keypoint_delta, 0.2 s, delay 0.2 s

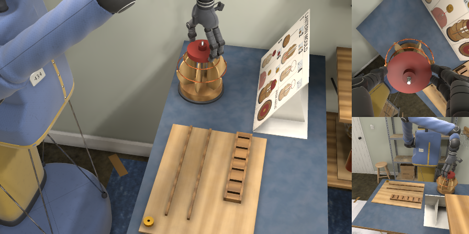R 91 1148 1481, 0 100 -1, 60 0 -80, 103, tips 0 -67 176, 15 58 178, -15 60 178. Base. Camera 1353, -1 71 70, 100 1 0

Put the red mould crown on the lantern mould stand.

R500503500489500514510500487t500490500i500515500m500512500 B500500500
